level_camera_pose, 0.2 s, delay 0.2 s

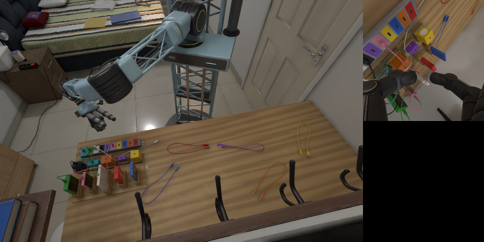R -475 798 529, 52 64 -57, 66 -72 -21, 22, tips 0 -24 158, 30 125 157, 0 22 160, -30 125 157. Camera 1016, -3 81 58, 100 4 0
R381700382552564443566428479022t500500500i500500500m500500500r500500500

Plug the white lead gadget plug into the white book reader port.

R392705384573563475567427512022r500499500
